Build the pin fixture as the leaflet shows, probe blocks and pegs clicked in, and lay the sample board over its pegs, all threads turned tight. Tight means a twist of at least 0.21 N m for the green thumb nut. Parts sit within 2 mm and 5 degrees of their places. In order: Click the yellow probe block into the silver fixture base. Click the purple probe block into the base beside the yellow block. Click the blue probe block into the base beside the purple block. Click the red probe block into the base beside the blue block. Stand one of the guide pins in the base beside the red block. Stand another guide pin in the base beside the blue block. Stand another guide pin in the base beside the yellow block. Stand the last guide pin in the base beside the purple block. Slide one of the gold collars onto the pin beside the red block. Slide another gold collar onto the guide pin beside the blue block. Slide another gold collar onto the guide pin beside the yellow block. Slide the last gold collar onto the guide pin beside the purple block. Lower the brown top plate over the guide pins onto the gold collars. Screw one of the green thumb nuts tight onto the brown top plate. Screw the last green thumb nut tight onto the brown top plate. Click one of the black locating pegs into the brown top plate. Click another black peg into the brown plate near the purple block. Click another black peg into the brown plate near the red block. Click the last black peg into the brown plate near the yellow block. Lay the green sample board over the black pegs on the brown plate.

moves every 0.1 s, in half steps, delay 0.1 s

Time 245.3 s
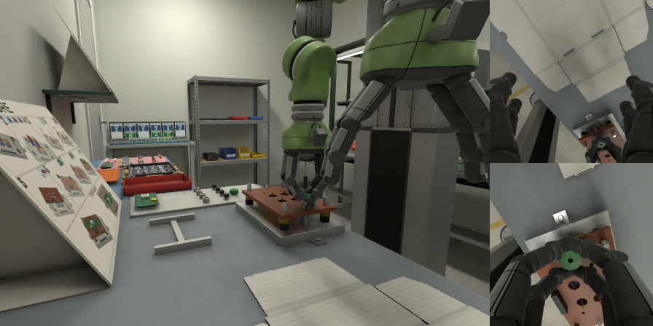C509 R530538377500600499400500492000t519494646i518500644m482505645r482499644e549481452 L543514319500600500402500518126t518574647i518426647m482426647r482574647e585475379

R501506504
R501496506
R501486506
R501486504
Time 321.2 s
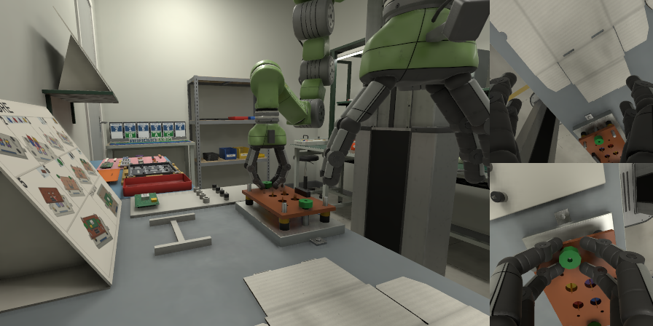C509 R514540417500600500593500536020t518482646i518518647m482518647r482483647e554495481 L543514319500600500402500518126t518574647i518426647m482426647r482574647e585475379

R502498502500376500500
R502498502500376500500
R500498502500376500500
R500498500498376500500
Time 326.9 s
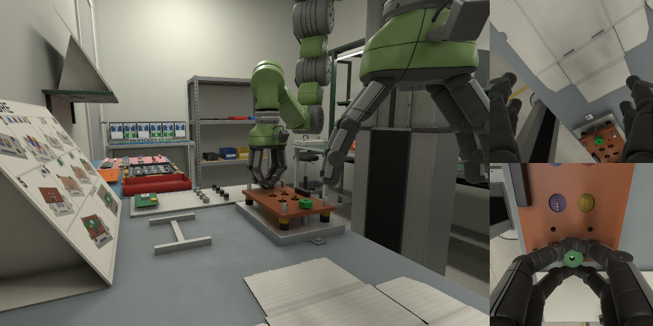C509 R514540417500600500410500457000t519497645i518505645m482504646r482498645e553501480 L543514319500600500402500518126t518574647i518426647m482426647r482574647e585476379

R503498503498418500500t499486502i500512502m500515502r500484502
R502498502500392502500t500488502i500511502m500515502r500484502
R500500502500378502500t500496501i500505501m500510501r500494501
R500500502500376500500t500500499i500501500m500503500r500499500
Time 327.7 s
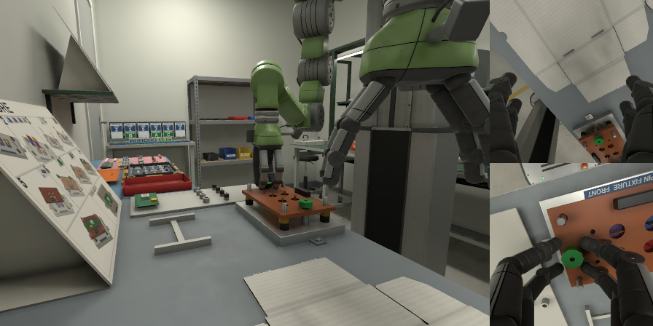C509 R514540417500600499540499408020t518482647i518518647m482518647r482482647e553498481 L543514319500600500402500518126t518574647i518426647m482426647r482574647e585476379

R502500502500376500500
R500500502500376500500
R502498502500376500500
R502498502500376502500
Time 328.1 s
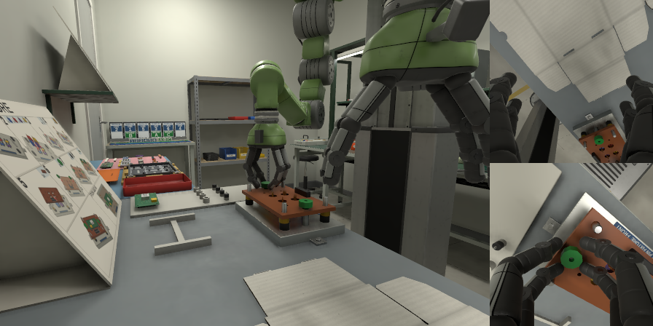C509 R514540417501600499596499473019t518482647i518518647m482518647r482482647e553496481 L543514319500600500402500518126t518574647i518426647m482426647r482574647e585476379

R502498502500374502500
R502500502500374500500
R502500502500376500500
R500500502498376500500
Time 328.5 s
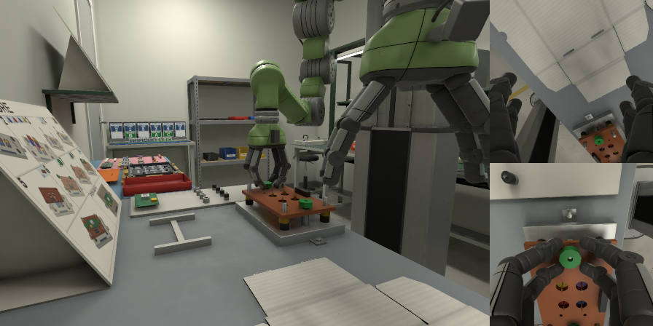C509 R514540417501600500587499549019t518482647i518518647m482518647r482482647e553494481 L543514319500600500402500518126t518574647i518426647m482426647r482574647e585476379

R500500500498376500500
R500498502500376502500
R502498502500374502500
R502498502500374502500
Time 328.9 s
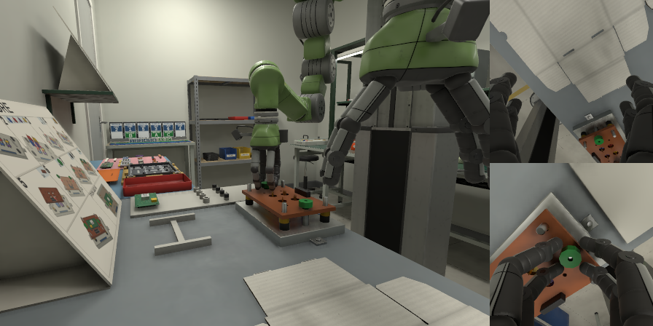C509 R514540417501600500518500598019t518482647i518518647m482518647r482482647e554491481 L543514319500600500402500518126t518574647i518426647m482426647r482574647e585476379

R502500502500376500500
R502500502500384500500
R502498502498424500500
hold
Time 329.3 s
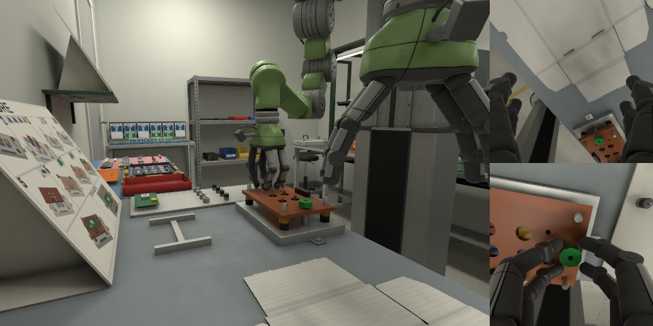C509 R514540417500600501436499577019t518482647i518518647m482518647r482482647e554488482 L543514319500600500402500518126t518574647i518426647m482426647r482574647e585476379

hold
R500500500
hold
hold
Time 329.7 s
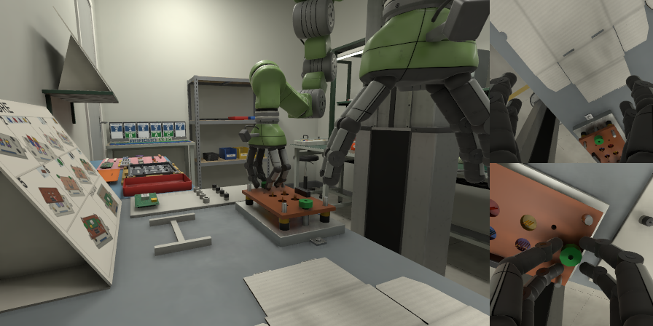C509 R514540417500600500427500568019t518482647i518518647m482518647r482482647e554488482 L543514319500600500402500518126t518574647i518426647m482426647r482574647e584476379

Rt500503500i500497500m500497500r500503500
R502498502500502500500t500506500i500494500m500495500r500505500
Rm500495500r500505500
R502500502500504500500t500506500i500494500m500494500r500505500
R502500502500504500500t500506500i500494500m500494500r500505500
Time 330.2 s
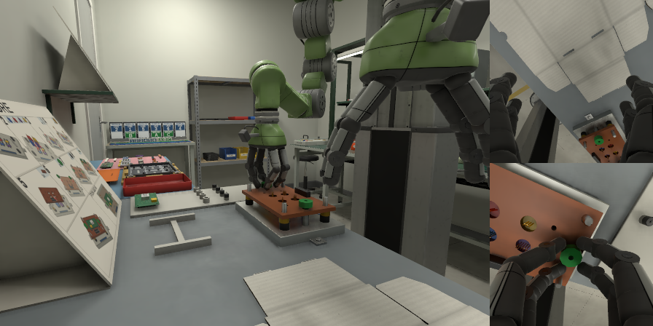C509 R514540417500600500427500569010t518487647i518513647m482514647r482486647e554488482 L543514319500600500402500518126t518574647i518426647m482426647r482574647e585476379

R500498502500506500500t500500499i500494500m500494500r500505500
R500500502500506500500i500499499m500494500r500505500
R501500504500508500500m500495500r500506500
R502498502500512500500t500505499i500494498m500496498r500504498
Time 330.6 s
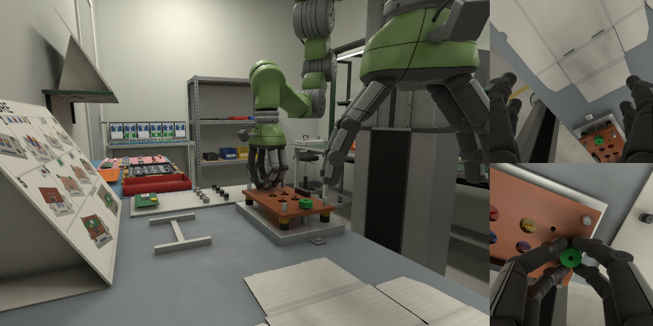C509 R514540417500600500430500571005t518488647i518509647m482508647r482491647e554488482 L543514319500600500402500518126t518574647i518426647m482426647r482574647e585476379

R502498502500518502500t500510497i500487495m500491495r500510495
R502500502500532502500t500512495i500484493m500487492r500513492
R502498502500550500500i500485493
R502498502500580500500t500509496i500485493m500486493r500514493
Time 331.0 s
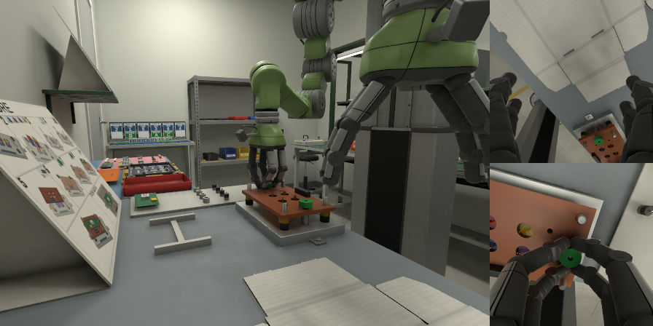C509 R514540417499600500440499580000t519492646i518506646m482505646r482493646e554488482 L543514319500600500402500518126t518574647i518426647m482426647r482574647e585476379

R502498502500606500500t500509496i500485492m500484492r500516492
R504496501498618500500t500510495i500484491m500482490r500517491
R502496500498622500500m500485492
R502496500500622500500i500485492m500485492
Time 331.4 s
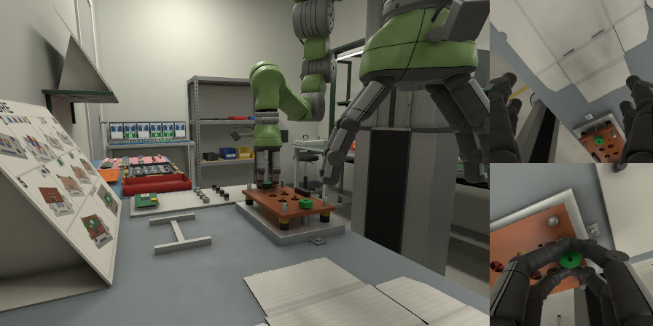C509 R514540417500600500515500599000t519495644i518501644m482502644r482496645e554492482 L543514319500600500402500518126t518574647i518426647m482426647r482574647e585476379

R500496502500622500500
R500496502500622500500
R500496502500622500500
R498496502500620500500
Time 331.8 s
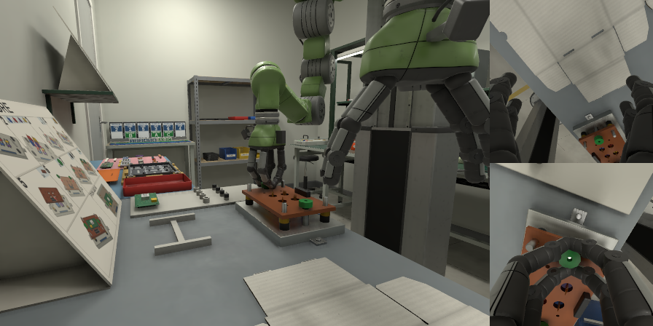C509 R514540417500600500579500561000t520494644i518501645m482502644r482496645e554494481 L543514319500600500402500518126t518574647i518426647m482426647r482574647e585476379

R497496503500622500500r500515492
R499496504500622500500t499510496
R499496504500622500500
R499496506500622500500
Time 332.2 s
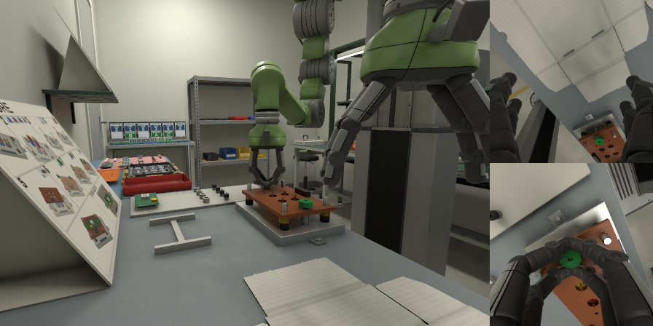C509 R514540416500600500595500470000t520495645i518502645m482503645r482497645e553497481 L543514318500600500402500518126t518574647i518426647m482426647r482574647e585476379

R499496506500622500500i500484491m500483491r500515492
R501496506500622500500t499510495r500515492
R501498506500622500500
R501498504500622500500t499510495i500483490
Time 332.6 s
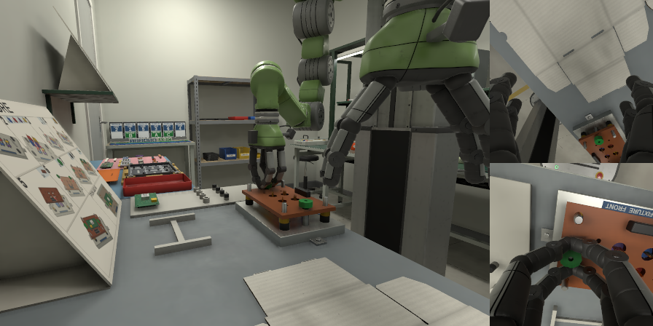C509 R514540416500600500548500412000t519496645i518502645m482504646r482498645e553498480 L543514319500600500402500518126t518574647i518426647m482426647r482574647e585476379

R501496504500622500500
R503496507500622500500m500481490r500515491
R503498505500622500500
R503498505500622500500
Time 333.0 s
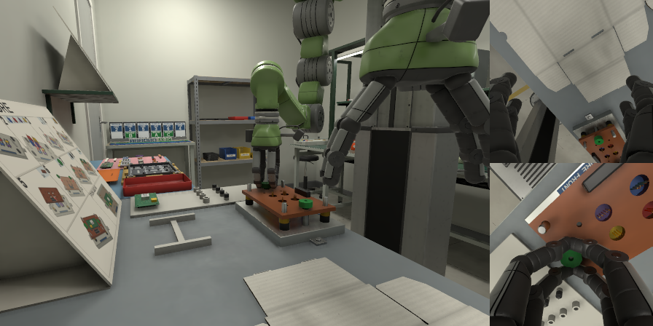C509 R514540417500600500464500407000t519495645i518502645m482505646r482498645e553500480 L543514319500600500402500518126t518574647i518426647m482426647r482574647e585476379

R503498505500614500500
R503498505500574500500
hold
R501498504
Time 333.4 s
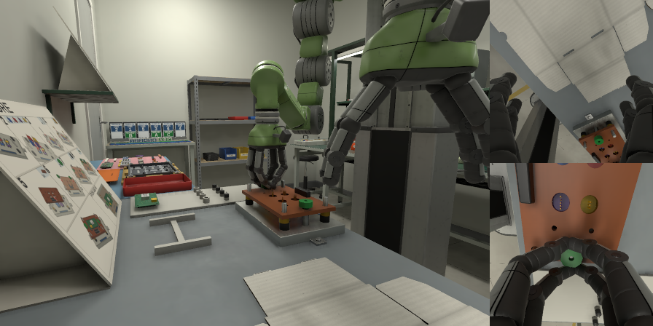C509 R514540417499600500411499455000t519493646i518502645m482507647r482499644e553501479 L543514319500600500402500518126t518574647i518426647m482426647r482574647e585476379

Rt499514493
Ri500483491m500477488r500514493
R501500504500496500500t499507496i500492495m500486492r500505496
R501500504498490500500t499493499i500509500m500503497r500489501
R501496504500472500500t499484500i500521501m500515499r500478502
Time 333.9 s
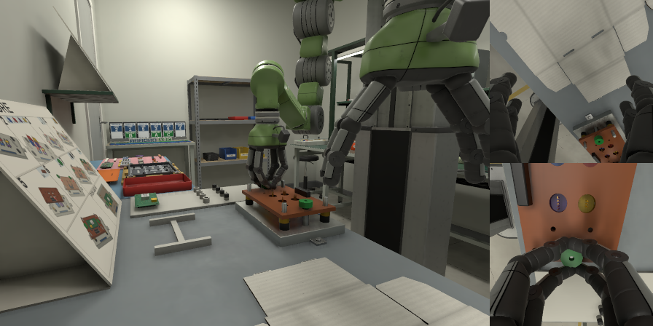C509 R514540417499600500410500456000t519492646i518502646m482508648r482499644e553501479 L543514319500600500402500518126t518574647i518426647m482426647r482574647e585476379

R501492504500452500500t500485501i500524502m500516500r500477503
R499486504500420500500t500490501i500524502m500514501r500479503
R500486502500396500500i500512500m500506500r500492501
R502490502500384500500i500502500r500498500
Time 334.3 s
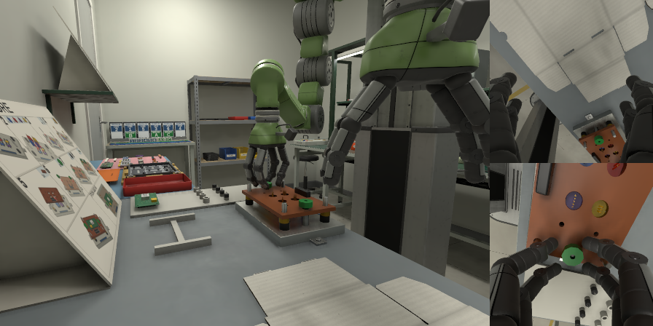C509 R514539417500600500431500428032t518476647i518524647m482523647r482477646e553500479 L543514319500600500402500518126t518574647i518426647m482426647r482574647e585476379

R502496502500380500500i500498500r500501500
R502500502500380500500i500497500
R502500502500380500500
R502498502500380500500
